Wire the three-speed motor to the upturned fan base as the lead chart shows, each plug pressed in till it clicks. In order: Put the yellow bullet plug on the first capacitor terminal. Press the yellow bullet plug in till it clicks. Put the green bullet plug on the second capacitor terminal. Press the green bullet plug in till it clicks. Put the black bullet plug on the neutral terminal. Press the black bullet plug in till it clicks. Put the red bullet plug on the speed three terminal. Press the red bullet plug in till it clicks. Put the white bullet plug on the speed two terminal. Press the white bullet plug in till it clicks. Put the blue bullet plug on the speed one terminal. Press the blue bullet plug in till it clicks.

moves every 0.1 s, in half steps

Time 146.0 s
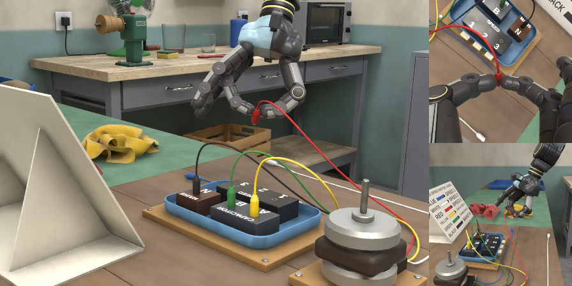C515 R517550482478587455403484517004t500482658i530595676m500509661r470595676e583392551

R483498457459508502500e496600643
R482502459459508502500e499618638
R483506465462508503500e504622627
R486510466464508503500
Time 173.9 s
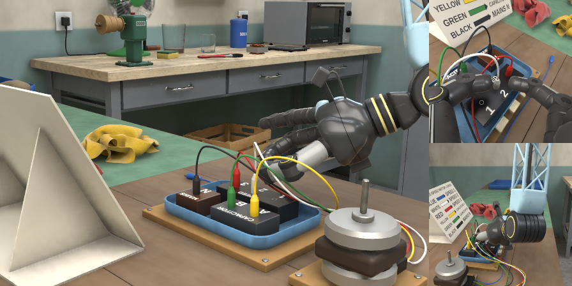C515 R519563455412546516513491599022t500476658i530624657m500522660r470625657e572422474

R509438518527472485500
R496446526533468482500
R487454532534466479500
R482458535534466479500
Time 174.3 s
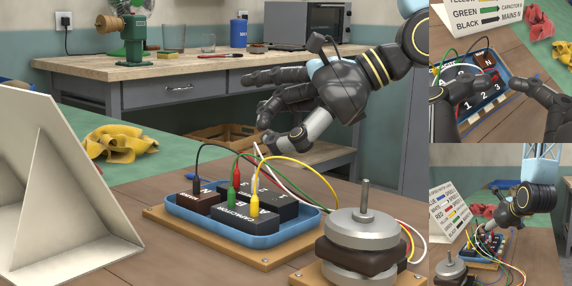C515 R519552461416555507487468594022t500476658i530624657m500522660r470625657e579403478

R476462539534466479500
R473470542536464479500
R472476544536464479500
R470480544534466477500
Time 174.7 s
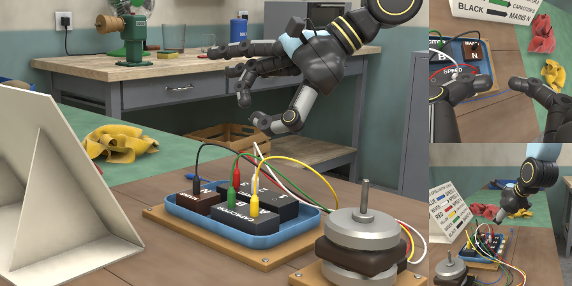C515 R513546469424565502457449575022t500476658i530624657m500522660r470625657e586390484

R468486545534468477500
R466494547534466479500
R466500545534466479500
R468506545534466479500
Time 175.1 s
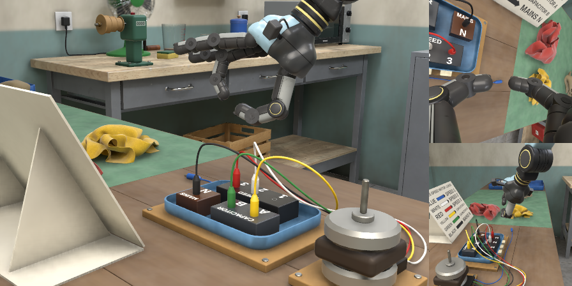C515 R506546479435576502433442546022t500476658i530624657m500522660r470625657e589384486

R467510543534466479500
R467516543534466479500
R469522543534466479500
R471528540535466481500
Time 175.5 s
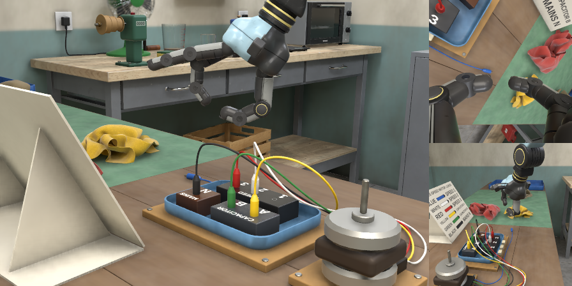C515 R499550489446584506416446511022t500476658i530624657m500522660r470625657e589387481

R472532536535466481500
R474536535536466481500
R477538530536466481500
R478542528535466481500
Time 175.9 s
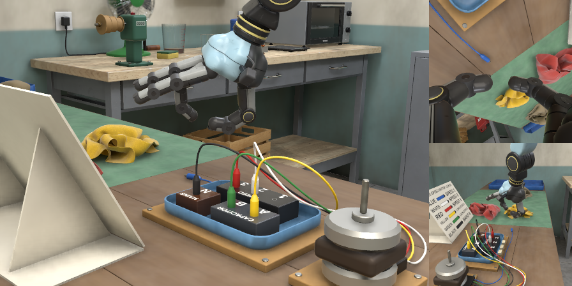C515 R494558496456588516411461475022t500476658i530624657m500522660r470625657e585398471

R479546526535466481500
R483550523535466481500
R488552519533468482500
R489552515529472485500
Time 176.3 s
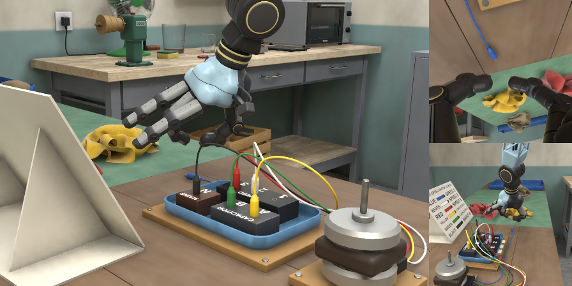C515 R491569501464589528417483446022t500476658i530624657m500522660r470625657e582412462

R493542512520482491500
R497528505509492496500
R499512502
hold
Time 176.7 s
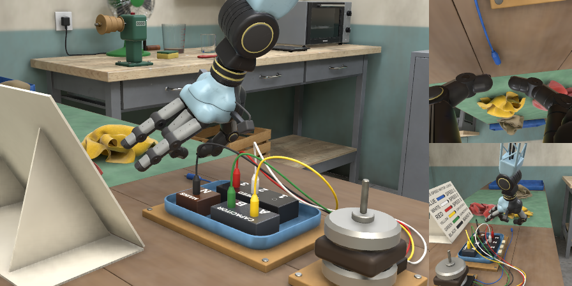C515 R490574503465588532420490440022t500476658i530624657m500522660r470625657e580421458

R500500500500500502500
hold
hold
R503522503500502500500t500498500m500502500
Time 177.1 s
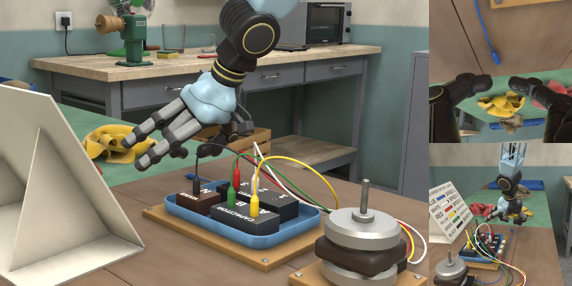C515 R490574503464588532420489440022t500476658i530624657m500522660r470625657e581421458

R507542502t500496500m500504500
R506546501
R502532500
R500524502
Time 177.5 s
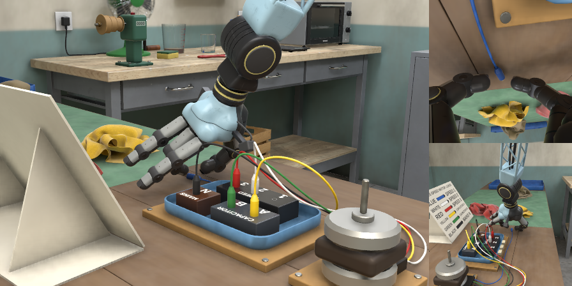C515 R491583503465588533420490441030t500473658i530624657m500526660r470625657e579428456

R500520500
R500516500
R500512500
Rt500499501
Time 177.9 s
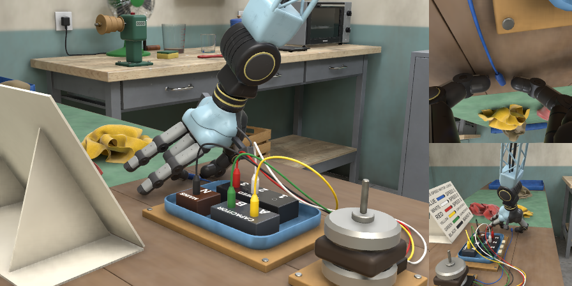C515 R491585503465588533420490441029t500473656i530624657m500526660r470625657e578430456

Rt500502502m500498500
R500508498t500505502m500495500
Rt500504502
Rm500495500
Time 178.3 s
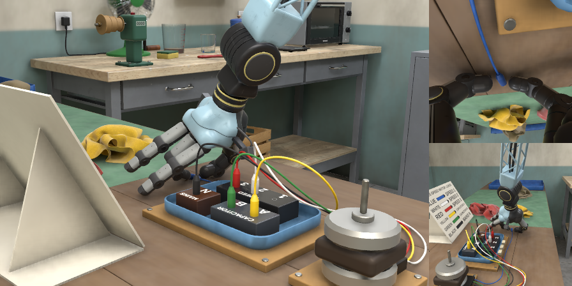C515 R491585503465588533420490441021t500477656i530624657m500522660r470625657e578430456

Rt500502502m500495500
Rm500495500
Rt500502501m500495500
Rt500503501m500495500
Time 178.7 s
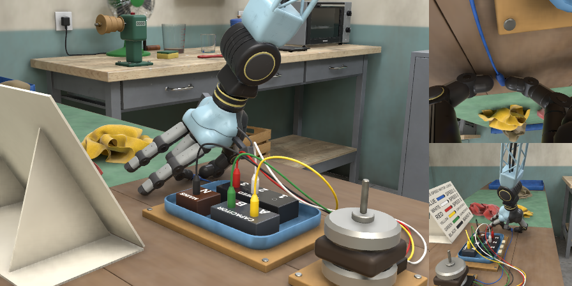C515 R491585503465588533420490441014t500478657i530624657m500516660r470625657e578430456

Rt500503501m500495500
Rt500503501m500495500
Rt500503502m500495500
Rt500503502m500495500
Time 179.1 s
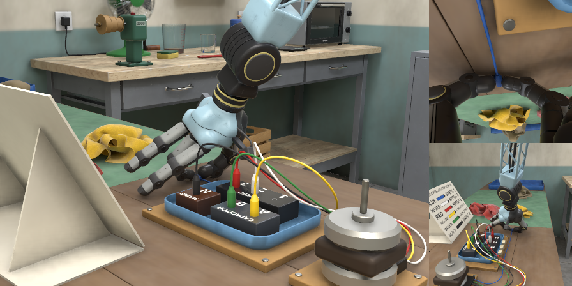C515 R491585503465588533420490441006t500481657i530624657m500511661r470625657e578430456

Rt500499501m500498499
Rt500501499i500497503m500495496r500496503
Rt500503498i500494505m500492494r500493506
Ri500493506m500491495r500493506
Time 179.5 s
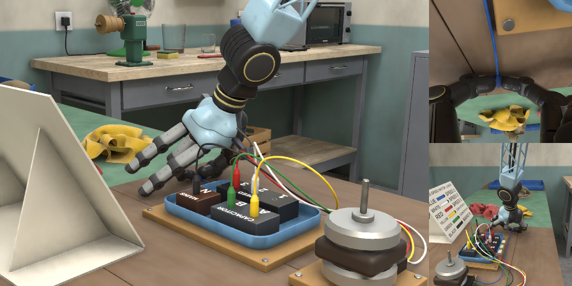C515 R491585503465588533420490441005t500481656i530621660m500510660r470620661e578431456

Rt500505499i500492506m500490495r500492506
Ri500492506r500492506
Ri500492506r500492506
Ri500492506r500492505
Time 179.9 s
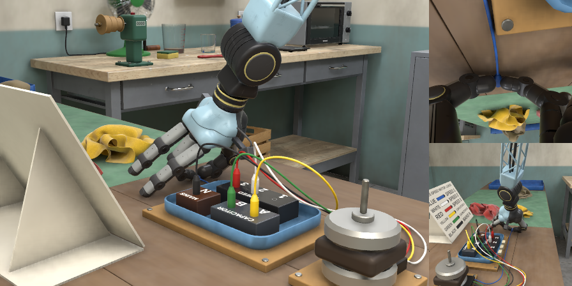C515 R491585503464588532420489441005t500481656i530617663m500509660r470611668e578430457

Ri500492506r500492505
Rr500492505
R500506500t500507498i500492505m500489493r500492504
R500498502t500512495i500492505m500481488r500495502
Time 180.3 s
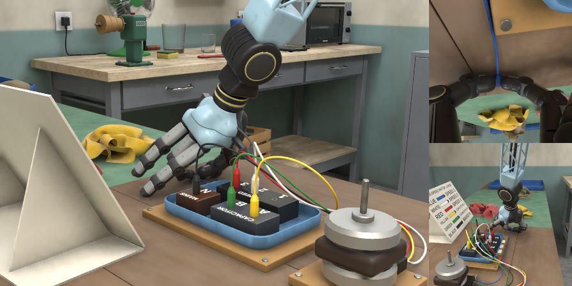C515 R490585503464588532420489441005t500481657i530615665m500509660r470601674e578430457

R502486501t500516492i500492505m500476483r500497501
R503476503t500516491i500492505m500475482r500496502
R500468502t500517490i500492505m500473481
R498466499t500514492i500492505m500477485r500495503
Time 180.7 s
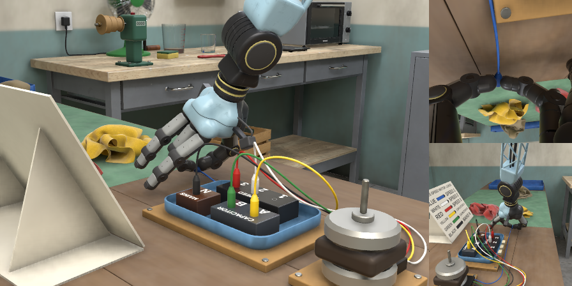C515 R491579503464588532420489441004t500482658i530605671m500509661r470597675e579426457

R498468499t500511494i500492505m500482489r500493503
R500472500t500509496i500491504m500486492r500495502
R500478500t500509495i500492504r500498500
R502488501r500501499
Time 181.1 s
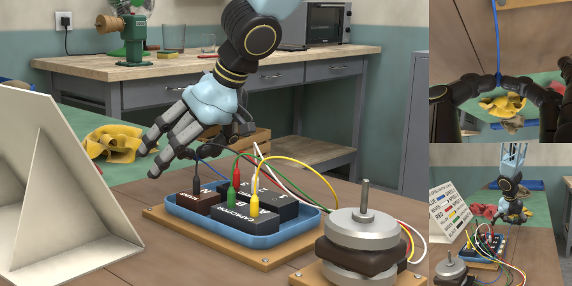C515 R491574503465588532420490441004t500482658i530595676m500509661r470591677e581421457

hold
hold
R498500499
R500498498498502500500r500502500
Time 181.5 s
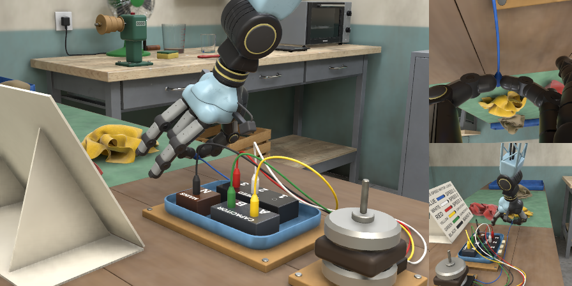C515 R491574503465588532420490441004t500482658i530594677m500509661r470593677e581421457

R503486495491508504500
R506472492483516508500
R509460485475524514500
R514456480469532518500
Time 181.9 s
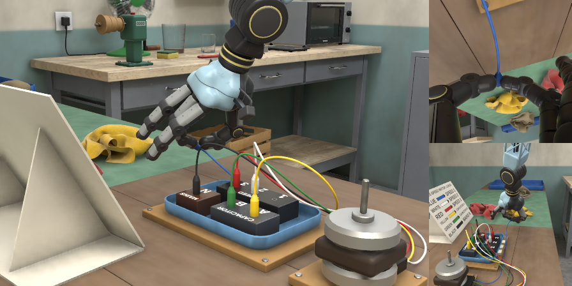C515 R492568500461589525414475455004t500482658i530594677m500509661r470595677e582413462

R517458475465534519500t500510494i500501499m500485491
R516460473465534519500t500511493m500483489
R518464471465534519500t500513492m500480487
R521466468464534521500t500515491m500478485
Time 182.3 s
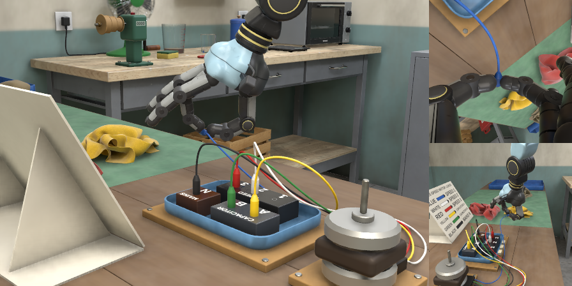C515 R496559494453587513412454488004t500482658i530595676m500509661r470595677e584400470

R524470465464534521500t500516490m500476483
R524472465465534519500t500518489m500474481
R524476461465532519500t500518488
R525480459465532519500
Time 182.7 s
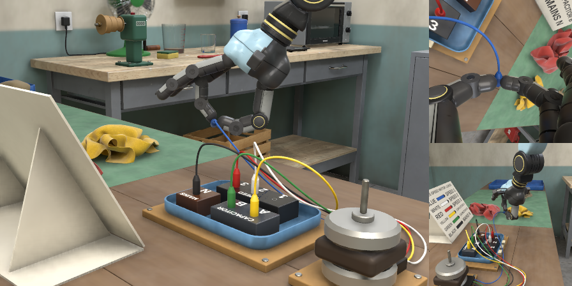C515 R501553486442582505421443523004t500482658i530595676m500510661r470595677e586391480

R525484461464534519500
R525486459464534521500
R526488456466532521500
R528492456466532521500
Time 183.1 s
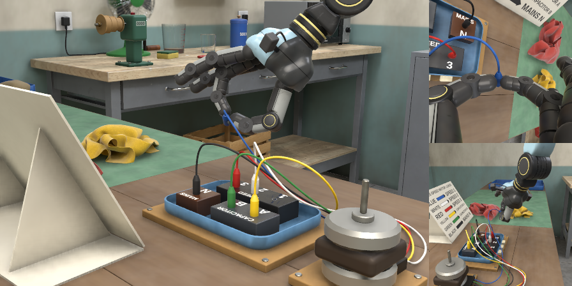C515 R506550476431573501440443556004t500482658i530595676m500510661r470595677e585389487

R528496456466534521500
R526498456466534521500
R526500456464534521500
R528506456464532521500
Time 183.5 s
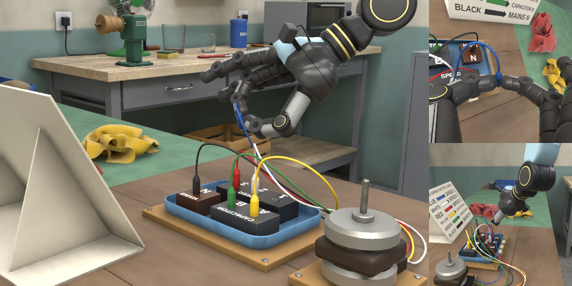C515 R512549467421562503467454582004t500482658i530595676m500510661r470595677e582393488

R528508456466532521500
R528512454466534521500
R528516456466534521500
R527520458466534521500
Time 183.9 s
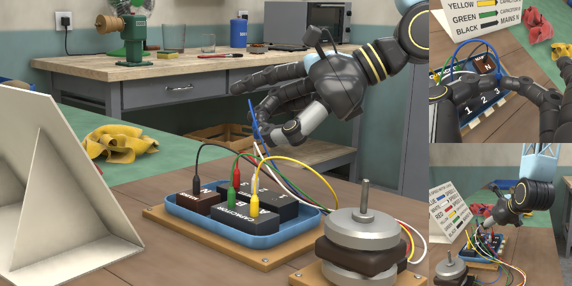C515 R518551458415551509495475597004t500482658i530595676m500510661r470595677e578403483

R525524459466534521500
R525530459468532520500
R524542461477524516500
R521550466486516510500
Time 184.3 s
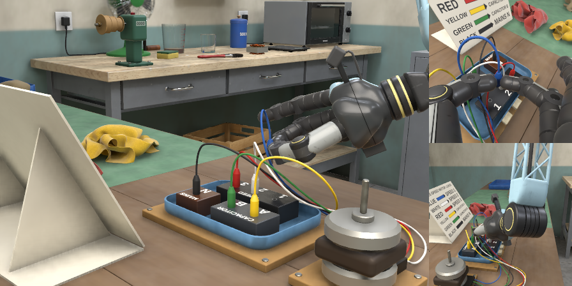C515 R523558450412543518518496598004t500482658i530595676m500510661r470595677e573417476

R513542476493506506500
R506528490t500516488i500499501m500475483r500499500
R501514498t500515490m500478486
Rt500512494i500496502m500480488r500497501
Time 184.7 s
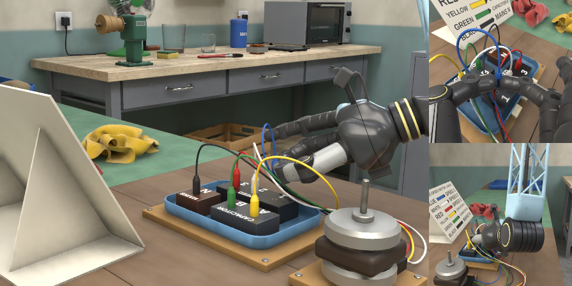C515 R524563448411542518519498598004t500483658i530594677m500510662r470594677e572426472

Rt500509495m500484491
Ri500499500r500499500
R502500501t500510495i500501499r500501500
R504508499503500503500
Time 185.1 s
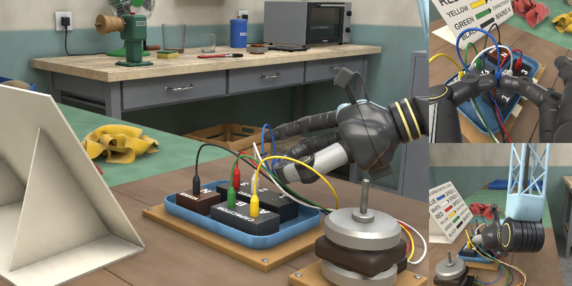C515 R524564448411542518519498598003t500482659i530592677m500509662r470593677e572426471

R506514499506500509500
R504518499t500511494i500502500m500483489r500501499
R502516500t500510494m500484490
R500514500i500501500
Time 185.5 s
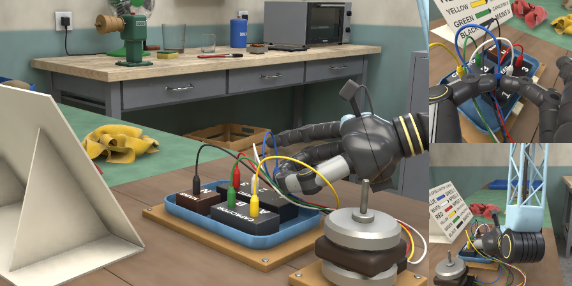C515 R525567447410538519519496598003t500482659i530595677m500509662r470594676e572431468

R500512500
R498510500
R498508500
R496508501
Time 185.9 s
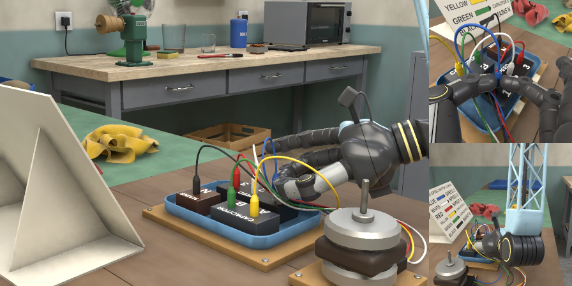C515 R525569447410538519519496598003t500482659i530594677m500509662r470594676e572433468

R498508500
R500508500e497512503
R504510499t500511494m500483489e497512503
R504512499t500513493m500480487
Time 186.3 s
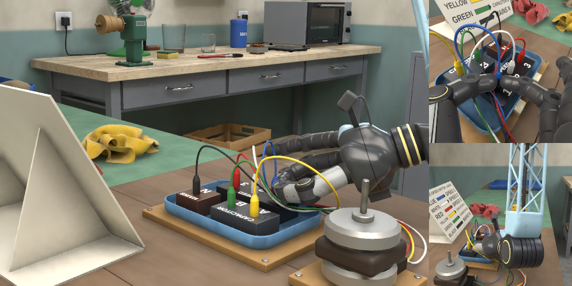C515 R525571447409538519519496598003t500482659i530594677m500509662r470594676e571435468

R504512499t500514491m500478485
R502510500t500516490m500475483
Rt500517489m500473480
Rt500519488m500471478
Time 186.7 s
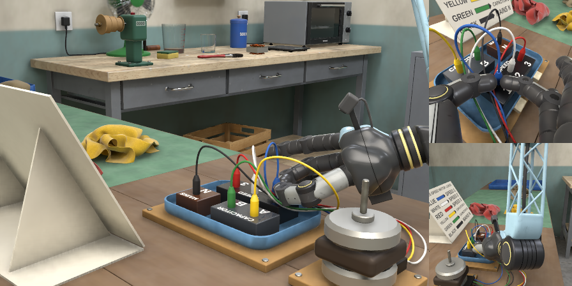C515 R525571447409538519519496598003t500483659i530594677m500509662r470594676e571436468

hold
Rm500471479r500501500
Rt500513491i500508496m500480485r500508496
R500504500501500496500t500503496i500519490m500497494r500520489
R500502500501500494500t500496499i500522487m500509498r500522487
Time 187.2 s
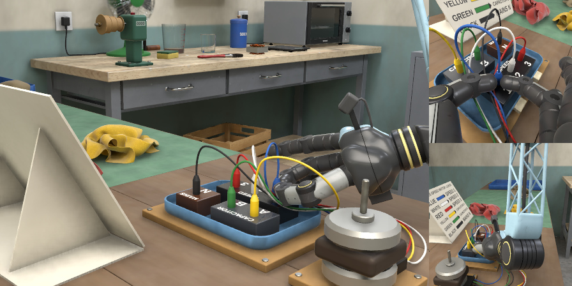C515 R525571447410539519519496598003t500483659i530602673m500510661r470602672e571435468

R500498502t500494499i500516489m500511499r500520486
R500492502499500496500t500493500i500510492m500512500r500513489
R496488501499500496500i500510492m500506500r500508493
R490486500499500496500t500499500m500501500
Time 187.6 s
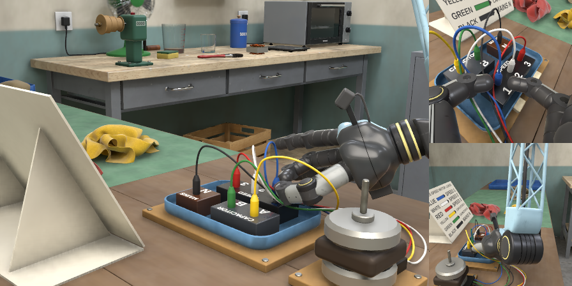C515 R525570447411541519519496598021t500477658i530620661m500521660r470623658e571432470

R488486501499500496500
R488490501499500496500
R492494500499500496500
R496496501
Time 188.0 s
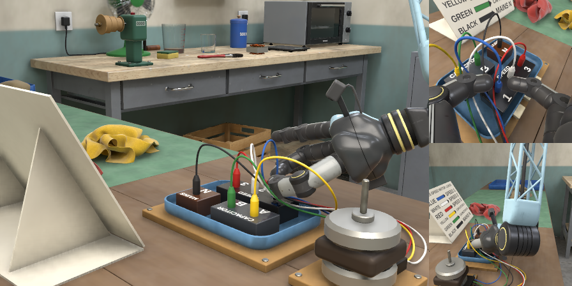C515 R522568447412544519519496598020t500477658i530625657m500520660r470625656e571429472

hold
R498498500
hold
hold
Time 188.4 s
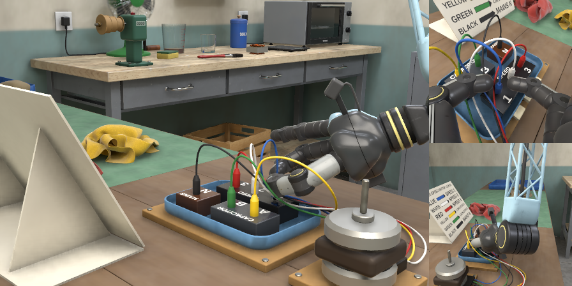C515 R522568448412544519519496598019t500477658i530625657m500520660r470625656e571428472

hold
R502500500t500501500
R504500499t500504499i500499501m500495498r500498502
Rt500502500i500500499m500499500r500500501
Rt500504501m500496501
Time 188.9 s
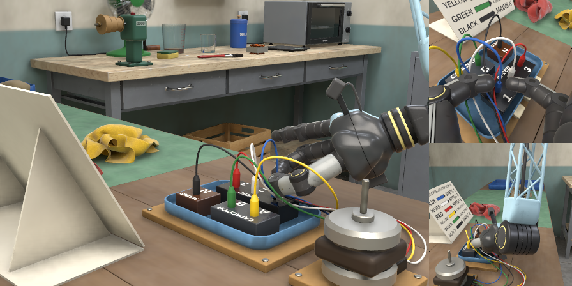C515 R523568447412544519519496598015t500480657i530623658m500518659r470625657e571428472

Rt500504501m500497501
Ri500503497m500496500
Rt500504500m500495500
Rt500504500m500495500
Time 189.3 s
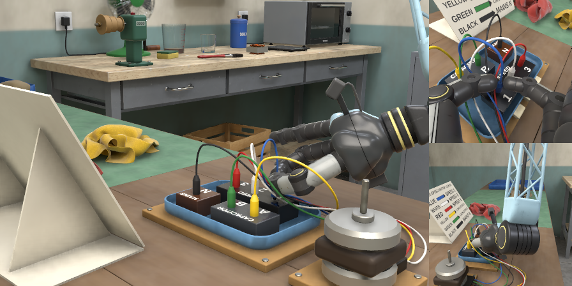C515 R523568447412544519519496598006t500484658i530620661m500513660r470623659e571428472

Rt500504499m500495500
Rt500500499m500498499
Rt500506496i500502498m500489494r500499500
Rt500512493i500498502m500481488r500496504
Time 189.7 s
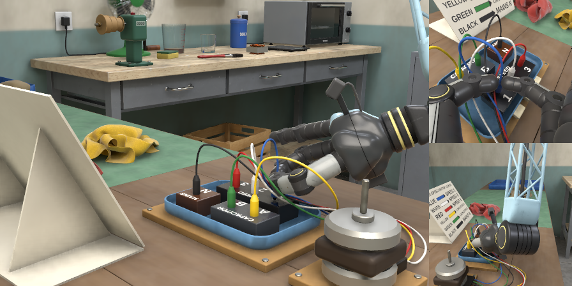C515 R523568447412544519519496598002t500485658i530620661m500510659r470621661e571428472

Rt500515491i500494504m500477485r500493506
Rt500515491i500493505r500492506
Ri500493505m500477485r500492506
R502502501t500515490i500492505m500476484r500494505
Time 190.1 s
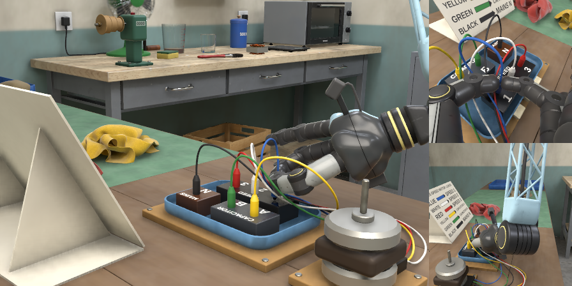C515 R522568447412544519519496598000t500486657i530612667m500510659r470612668e571428472

Ri500492505r500494504
Rt500516490i500492505m500475483r500497502
R500506500i500492505
R498512500i500493504
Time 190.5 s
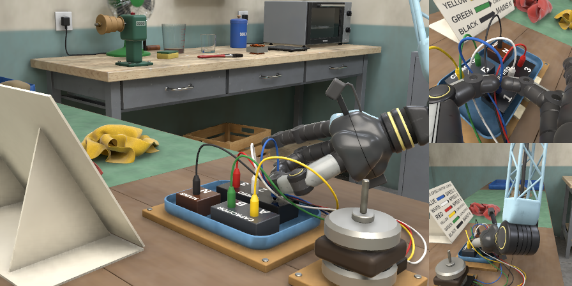C515 R522568447412544519519496598000t500487657i530602673m500510659r470606672e571429472

R499516502
R499520502
R499522502
R499520502
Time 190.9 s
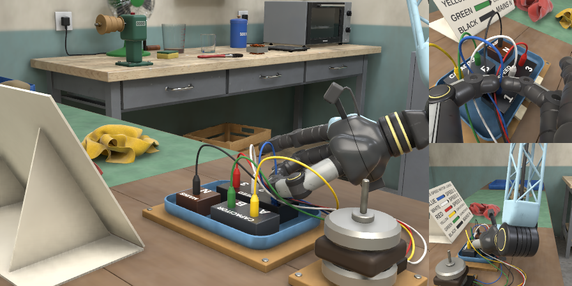C515 R522569447412544519519496598000t500487657i530599675m500510659r470606672e570430472

R500524502
R500526502
hold
R503522503
R503514503
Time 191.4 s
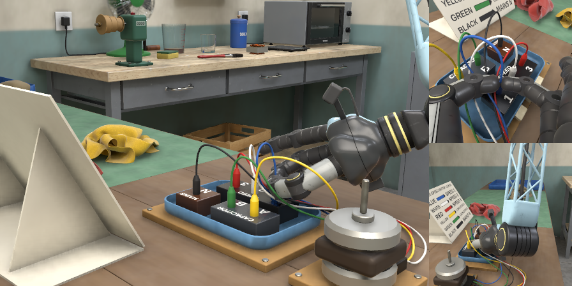C515 R522569447412544519519496598000t500487656i530599675m500510659r470605672e570430472

R503508503i500499500m500475484r500504498
R502504501t500509494i500506496m500483489r500505496
R502502501t500498499i500515491m500499497r500508494
Rt500490502i500520488m500510501r500514489
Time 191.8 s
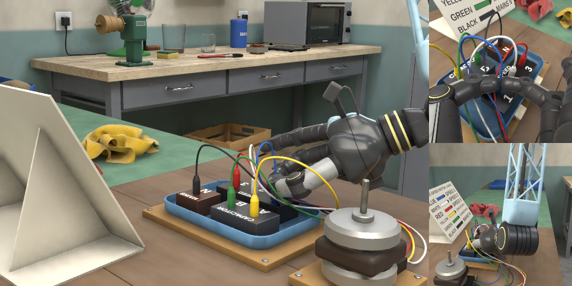C515 R522569448413545519519496598001t500486657i530604672m500510659r470610669e571429472

Rt500489502i500518487m500513501r500513490
Rt500489502i500513490m500513502r500511491
Rt500495500i500508493m500506501
Rm500501500
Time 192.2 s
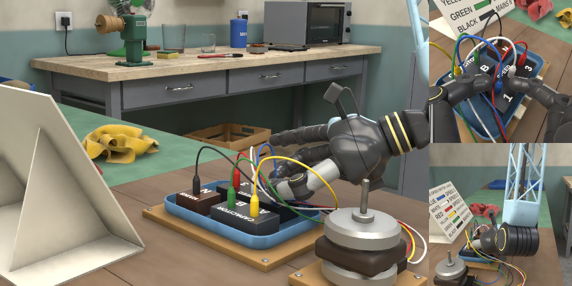C515 R522569448412544519519496598025t500475658i530624658m500523660r470623658e571430472

Rt500501500
Rt500501500i500503497
R512494499m500499500
R526486496
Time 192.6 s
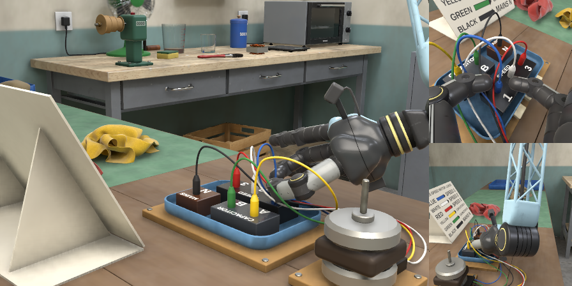C515 R523569448412544519519496598023t500476658i530622659m500522660r470624657e571430472

R539468492
R549450488t500498500m500502500
R552428487t500494500m500506500
R553414489t500491500m500509500
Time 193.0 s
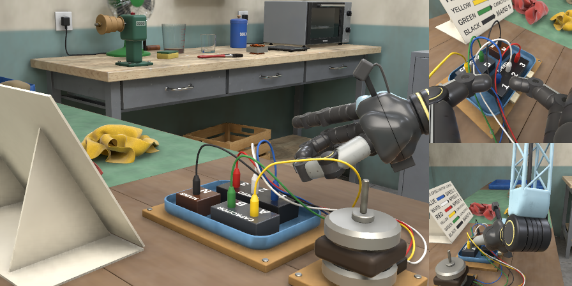C515 R533559445412544519519496598026t500474658i530622659m500524660r470624657e574420470

R547406491t500489500m500511500
R541404492t500490503m500510503
R535408493
R530418495
